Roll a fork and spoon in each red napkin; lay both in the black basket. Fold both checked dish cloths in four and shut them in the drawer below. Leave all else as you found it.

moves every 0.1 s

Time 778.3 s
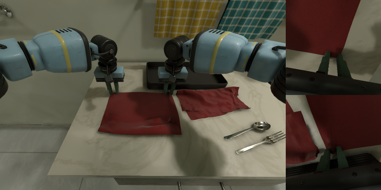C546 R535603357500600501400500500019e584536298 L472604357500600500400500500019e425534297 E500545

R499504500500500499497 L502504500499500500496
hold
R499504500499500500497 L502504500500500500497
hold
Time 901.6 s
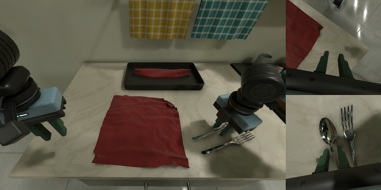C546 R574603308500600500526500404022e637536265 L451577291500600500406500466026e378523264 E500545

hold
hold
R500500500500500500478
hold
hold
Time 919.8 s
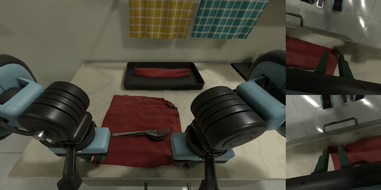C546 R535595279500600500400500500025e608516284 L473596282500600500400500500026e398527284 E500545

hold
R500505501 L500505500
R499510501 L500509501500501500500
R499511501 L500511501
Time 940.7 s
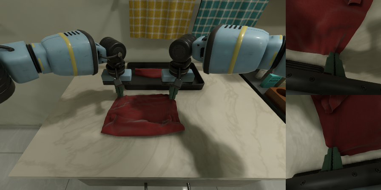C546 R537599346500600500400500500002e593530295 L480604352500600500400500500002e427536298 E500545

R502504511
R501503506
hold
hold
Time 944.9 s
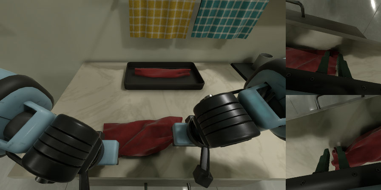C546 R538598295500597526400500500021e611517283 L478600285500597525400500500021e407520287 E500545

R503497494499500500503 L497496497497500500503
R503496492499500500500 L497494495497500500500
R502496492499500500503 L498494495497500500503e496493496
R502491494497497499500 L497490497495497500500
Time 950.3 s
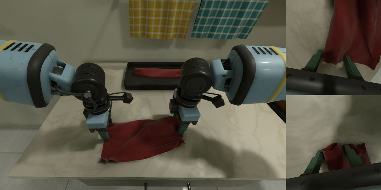C546 R538602314501600500505500400058e609532288 L475603309500600499504499400057e406522287 E500545

hold
R500500500500500500489 L500500500500500500490
hold
hold
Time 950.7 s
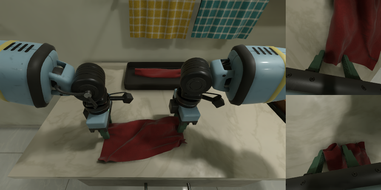C546 R538602314501600500505500400047e609532288 L475603309500600499504499400047e406522287 E500545

hold
R500500500500500500490 L500500500500500500490
hold
hold
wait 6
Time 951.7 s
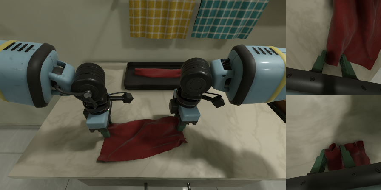C546 R538602314501600500505500400037e609532288 L475603309500600499504499400037e406522287 E500545

hold
hold
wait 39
R500500500500500500490 L500500500500500500490
hold
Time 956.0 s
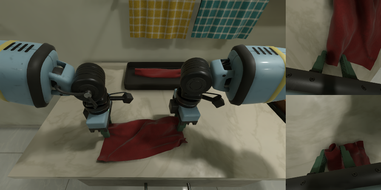C546 R538602314501600500505500400033e609532288 L475603309500600499504499400032e406522287 E500545

hold
L500499500500500500497
hold
L500500500
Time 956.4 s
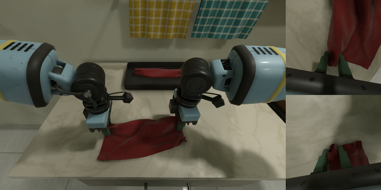C546 R538602314501600500505500400027e609532288 L475603309500600499504499400024e405522287 E500545

hold
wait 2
L500500500500500500503
hold
hold
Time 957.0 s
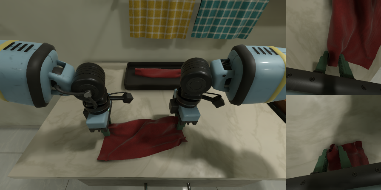C546 R538602314501600500505500400027e609532288 L475603309500600499504499400027e405522287 E500545

L500500500500500500497
hold
hold
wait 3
L500500500500500500503
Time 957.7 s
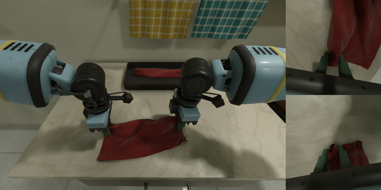C546 R538602314501600500505500400027e609532288 L475603309500600499504499400025e405522287 E500545

hold
hold
L500500500500500500497
hold
L500500500500500500490
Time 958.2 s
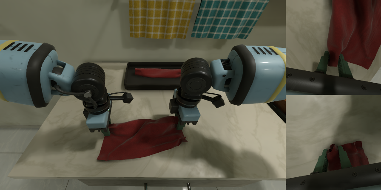C546 R538602314501600500505500400027e609532288 L475603309500600499504499400024e405522287 E500545

hold
L500500500500500500510
hold
hold
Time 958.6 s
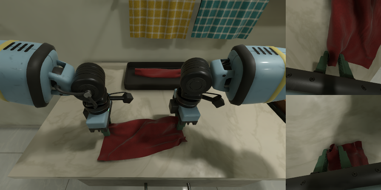C546 R538602314501600500505500400027e609532288 L475603309500600499504499400027e405522287 E500545

hold
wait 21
R500500500500500500490 L500500500500500500490
hold
hold
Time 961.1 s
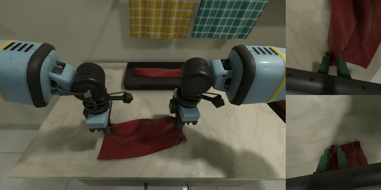C546 R538602314501600500505500400017e609532288 L475603309500600499504499400017e405522287 E500545

R500500500500500500497 L500500500500500500497
hold
hold
R500500500500500500493 L500500501500500500493
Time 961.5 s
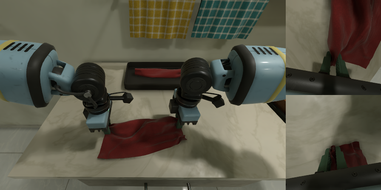C546 R538602314500600500505500400014e609532288 L475603309500600499504499400014e405522287 E500545

R500500500500500500493 L500500501500500500493
L500500500500500500495
hold
hold
hold
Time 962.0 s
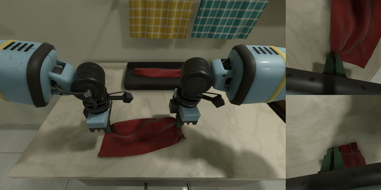C546 R538602314500600500505500400005e609532288 L475603309500600499504499400003e405522287 E500545

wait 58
R500500500
hold
hold
R500500500
hold
hold
hold
hold
R500500500500500500504
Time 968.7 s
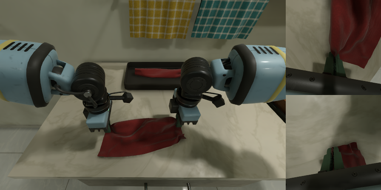C546 R538602314500600500505500400007e609532288 L475603309500600499504499400003e405522287 E500545

hold
R500500500500500500495
hold
hold
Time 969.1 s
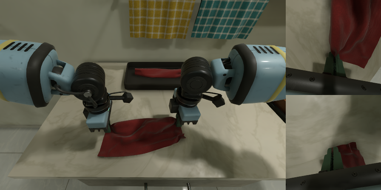C546 R538602314500600500505500400003e609532288 L475603309500600499504499400003e405522287 E500545

hold
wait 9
R500498500 L500498500
R500494500 L499495501500501500500e500494498
R500492499500501500500 L499493501
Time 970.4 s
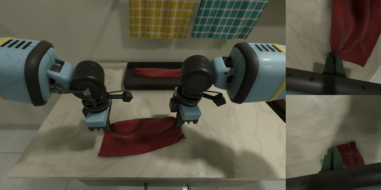C546 R538600314500600500504500400003e609531288 L474602309500600499504499400003e405521287 E500545

R500492499 L500493501500501500500
R501491498500501500500 L500492502
R501490498 L499490503500501500500
R500489497500501500500 L499489503
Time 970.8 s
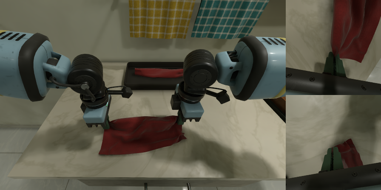C546 R538596313500600500503500400003e610530287 L474598310500600499502499400003e405519286 E500545

R500489497 L500489503500501500500
R501490498500501500500 L500489503
R501491498 L500489502
R500494498 L500493501
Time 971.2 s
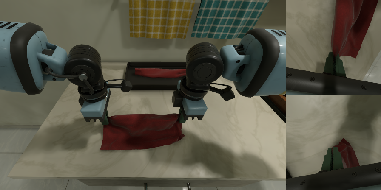C546 R538592312500600500502500400003e611528287 L474593311500600499502499400003e405517285 E500545

hold
hold
hold
hold
R500491503500501500500 L499492504500501500500
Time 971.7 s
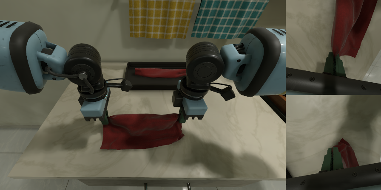C546 R538592312500600499501499400003e611528286 L474593311500600499501499400003e405517285 E500545

R500483505e498488498 L499483509
R500480506500501500500 L500479511500501500500
R501480506 L500480510
R501481508 L500482510500501501500
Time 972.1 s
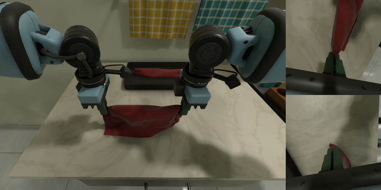C546 R538583315500600500500500400003e610523286 L474584316500600499500499400003e405515284 E500545

R500482509 L500483511
R500483510 L500483511e504491498
R500484511 L500483510
R500484511 L500483510
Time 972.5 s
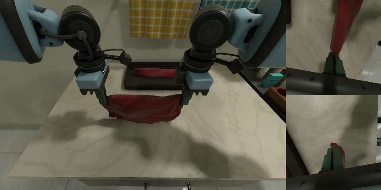C546 R538576319500600499500499400003e608521286 L474577320500600499499499400003e407511284 E500545

R500484510 L500485510
R500490506 L500491507
R500497502
L500499500
